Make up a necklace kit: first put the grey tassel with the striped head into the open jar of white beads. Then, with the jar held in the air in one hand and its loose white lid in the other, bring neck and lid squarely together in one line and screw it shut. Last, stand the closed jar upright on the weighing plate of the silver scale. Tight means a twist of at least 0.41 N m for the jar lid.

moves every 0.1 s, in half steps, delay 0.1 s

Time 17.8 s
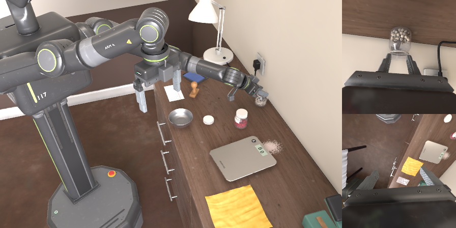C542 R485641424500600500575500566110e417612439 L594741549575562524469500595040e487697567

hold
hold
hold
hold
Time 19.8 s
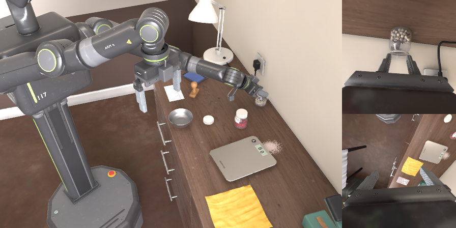C542 R485641424500600500575500566110e417612439 L594741549575562524469500595040e487697567

hold
hold
hold
hold
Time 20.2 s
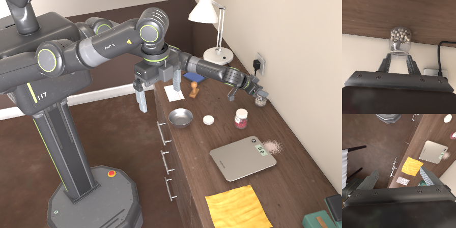C542 R485641424500600500575500566110e417612439 L594741549575562524469500595040e487697567

hold
hold
hold
hold
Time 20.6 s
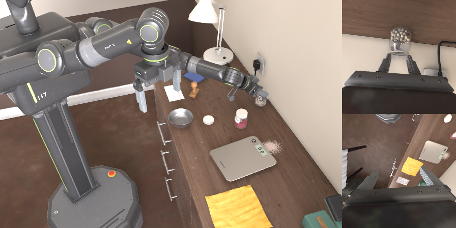C542 R485641424500600500575500566110e417612439 L594741549575562524469500595040e487697567

hold
hold
hold
hold
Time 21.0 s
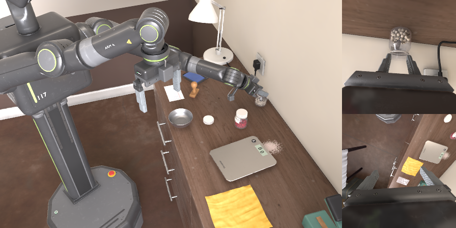C542 R485641424500600500575500566110e417612439 L594741549575562524469500595040e487697567

hold
hold
hold
hold
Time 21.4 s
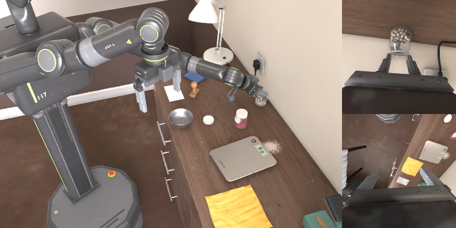C542 R485641424500600500575500566110e417612439 L594741549575562524469500595040e487697567

hold
hold
hold
hold
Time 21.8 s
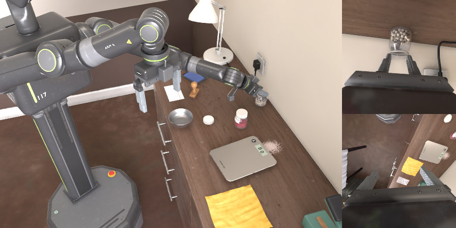C542 R485641424500600500575500566110e417612439 L594741549575562524469500595040e487697567

hold
hold
hold
hold
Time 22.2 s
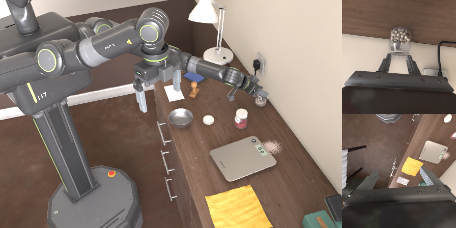C542 R485641424500600500575500566110e417612439 L594741549575562524469500595040e487697567

hold
hold
hold
hold
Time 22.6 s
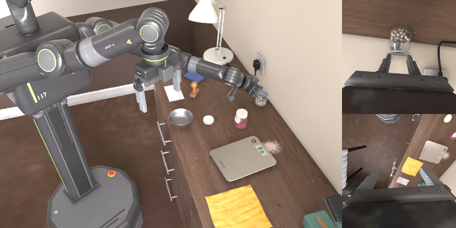C542 R485641424500600500575500566110e417612439 L594741549575562524469500595040e487697567

hold
hold
hold
hold
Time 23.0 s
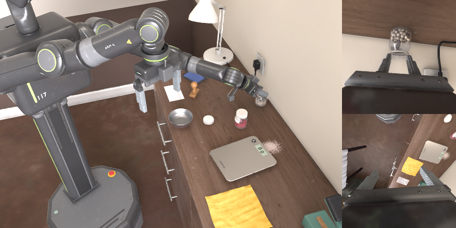C542 R485641424500600500575500566110e417612439 L594741549575562524469500595040e487697567

hold
hold
R495508497503502495468 L496474500500504500500
R502518492505506491500 L494446499499508502500
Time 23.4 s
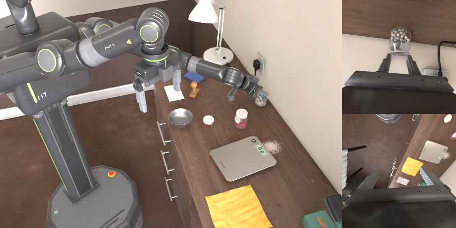C542 R486642424501600501575499566110e417614438 L594740549575562523470500595040e486696568

R511530483507510486500 L492410494498518504500
R518538478511512483500 L483384489497526505500
R522544475514514478500 L476376481497534505500
R524548474517518475500 L469386469496542507500
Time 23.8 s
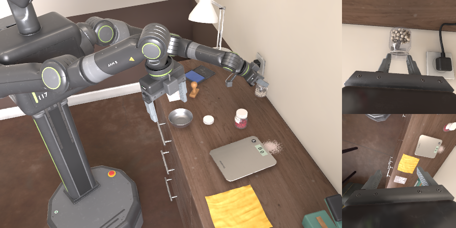C542 R492650419513599507580485558079e418624431 L592720547575566509488501599040e488682583

R527554473520522474500 L454416441496546507500
R527552473522526473500 L441444417496548504500
R523554476524526474500 L436474405494544504500
R521556477525524477500 L434494400495540502500
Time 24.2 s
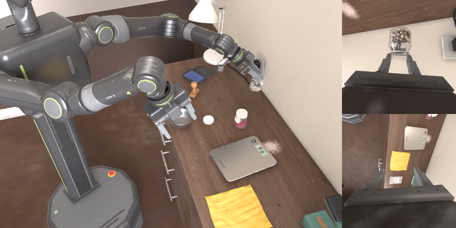C542 R500663412537591521584458536078e416642422 L579709528569569479525504597040e488670591

R516560481526524480500 L432506399494538499500
R511560483527526482500 L432506399492536498500
R507562486528526485500 L432506399492536498500
R505564491528526485500 L433506397493538496500
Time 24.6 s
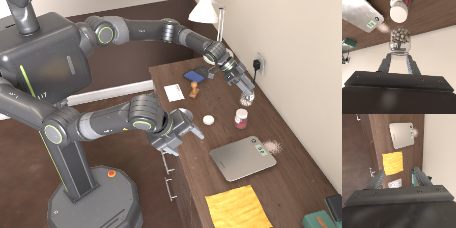C542 R504677408552580530582443509078e412659418 L565712507561568459550508586040e486678588

R500564496529526488500 L433506397492538494500
R496564498530524490500 L432504399492536494500
R496564500530522490500 L432504400490536493500
R494566504529522492500 L431504402490536493500
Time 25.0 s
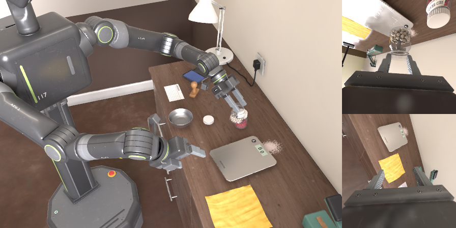C542 R504690407563570535577438484078e407676419 L553715487551563442569510571040e484692579

R490564506530524495500 L431504402490534493500
R487564509531524496500 L431504402488534492500
R486564511531522496500 L431504402488534489500
R485564512530522497500 L432504405488534489500
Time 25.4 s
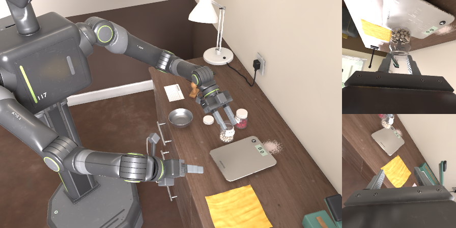C542 R503705409571559538570443457078e400690422 L539718465538555426586509550040e479707565

R481562515532522498500 L432504405488532489500
R480560517532522498500 L429504406486532488500
R481560520531522500500 L429502406484532487500
R483558521531522500500 L430502408484532487500
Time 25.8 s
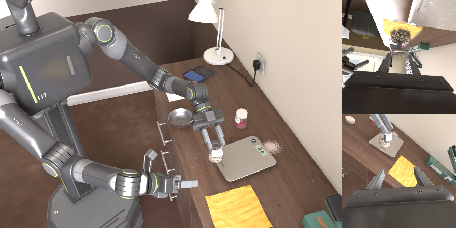C542 R500720412578549538560456433078e394702429 L525720444522545413596505527040e471717548

R492550521530520499500 L431502409484530487500
R503538520522516500500 L433500415484528487500
R514528521512508499500 L447498433486522488500
R520522522504502500500 L463498454488514492500
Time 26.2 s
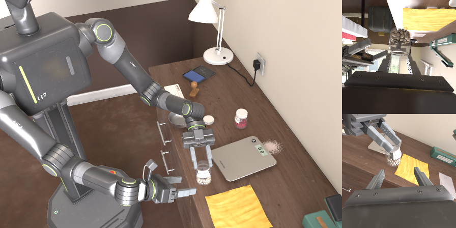C542 R502730416583542537552469420078e392706433 L511722423506533406600497506040e463722533

R525514522 L479496480495508497500
R528510521
R529508522
R529508519
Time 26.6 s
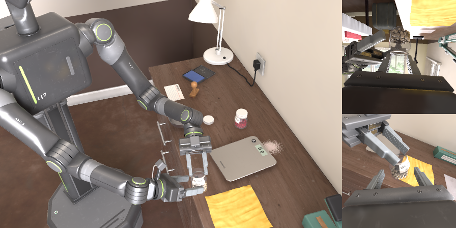C542 R509733421582543537552469420078e397701433 L510723421504531405600497503040e462723530

R523506516
R514502512498500499471
R503498508
R495494506500500500500
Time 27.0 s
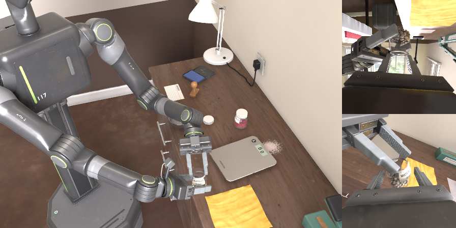C542 R513735422583543537552469421078e402695432 L510723421504531405600497503040e462723530

hold
R492494503
hold
hold
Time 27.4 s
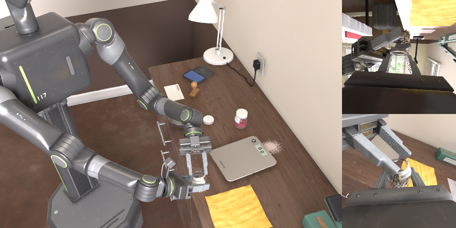C542 R513735423582543537552469420055e402694432 L510723421504531405600497503040e462723530

hold
R492494503500500500491
hold
hold
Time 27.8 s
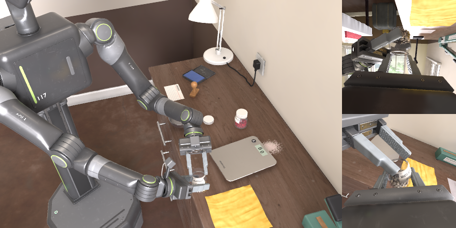C542 R513735422582543537552469420054e402694432 L510723421504531405600497503040e462723530

hold
hold
hold
hold
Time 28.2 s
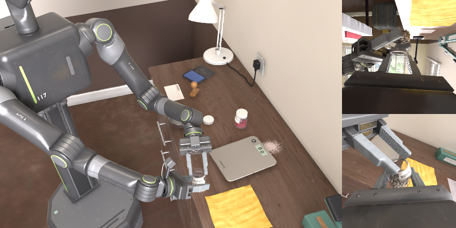C542 R513735422582543537552469420054e402694432 L510723421504531405600497503040e462723530

hold
hold
L496494503
hold
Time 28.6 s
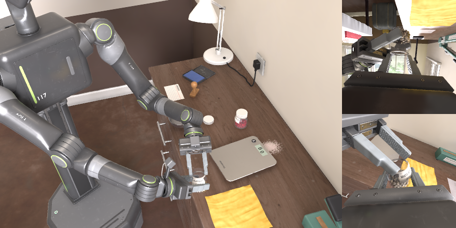C542 R513735422582543537552469420054e402694432 L510723421504531405600497503040e462723529

hold
hold
L496496503500500500520
L496496503
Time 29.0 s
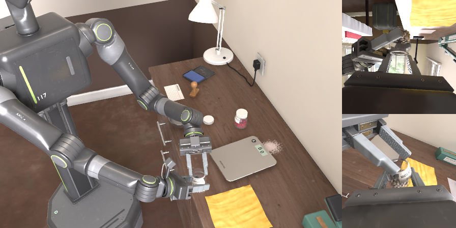C542 R513735422582543537552469420054e402694432 L510723421504532405600497503040e462722529

hold
hold
R493490505
hold
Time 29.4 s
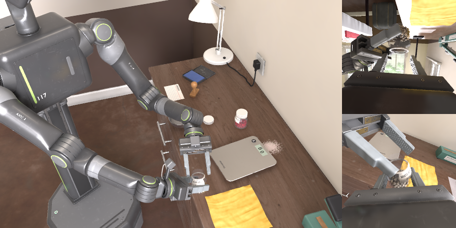C542 R513736422582544537552469420054e402694432 L510722421504531405600497503060e462722529

L496500504
L495492520
L494484542
L499480569502492501500
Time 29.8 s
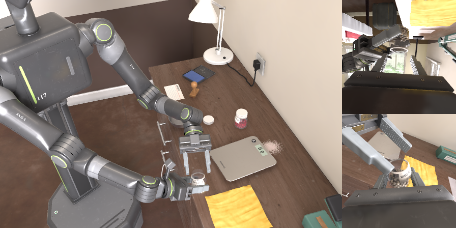C542 R513736422582544537552469420054e402694432 L509721425504532405600497503060e463723534

L504478589508482506506
L514488601518464513500
L525502607526444520500
L531510607528432521500
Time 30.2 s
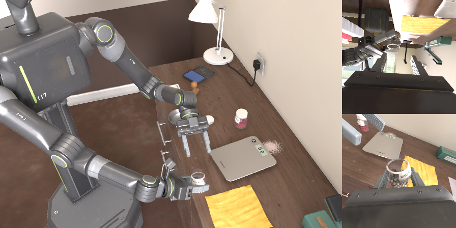C542 R513736422582544537552469420054e402694432 L514720450529547417593505536066e462722552

L534510611524430519500
L534512614520428514500
L534512616518426513500
L528512613512430522500
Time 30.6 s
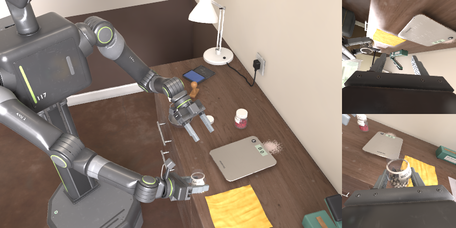C542 R513736422582544537552469420054e402694432 L521722471556561444566507575066e460721560

L523514606503434533500
L517516596494438546500
L511516589489440557500
L509520585488440559500
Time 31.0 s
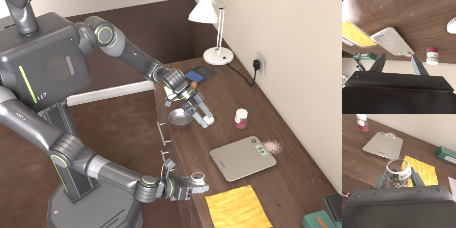C542 R513736422582544537552469420054e402694432 L525726492553579469520523595066e471710572

L505524583491438558500
L503530582496434556500
L502538580500432554500
L502548575504432549500
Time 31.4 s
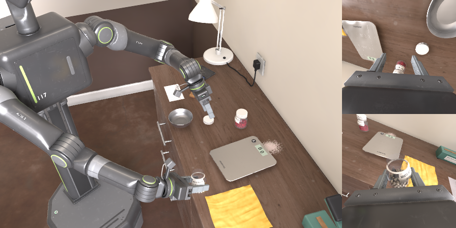C542 R513736422582544537552469420054e402694432 L527733510526596486462524590066e479695582

L502554571511432546500
L499546555511444535500
L497534537509462522500
L496518521505480512500
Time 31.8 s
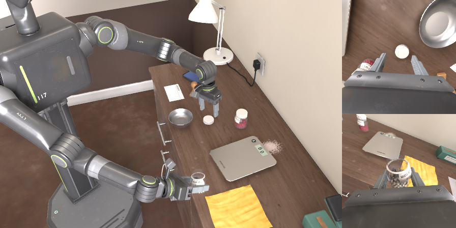C542 R513736422582544537552469420054e402694432 L528744522502600499425502566066e481695580

L495504509503492504500
hold
hold
hold
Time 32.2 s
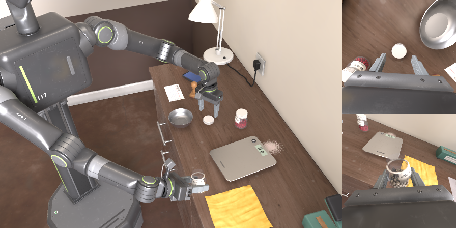C542 R513736422582544537552469420054e402694432 L528745523500600500423500563066e481696580

hold
hold
hold
hold
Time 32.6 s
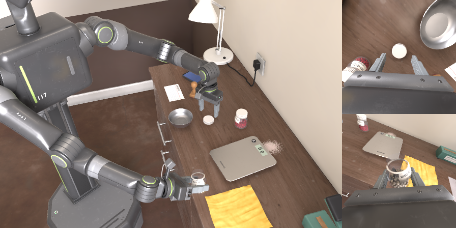C542 R513736422582544537552469420054e402694432 L528745523500600500423500564066e481696580

hold
hold
hold
hold
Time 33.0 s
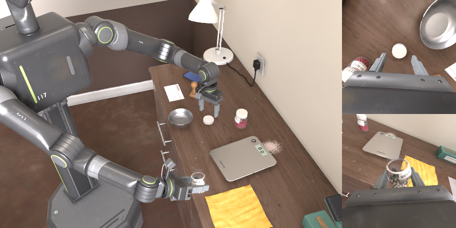C542 R513736422582544537552469420054e402694432 L528745523500600500423500564066e481696580

hold
hold
hold
L497514501
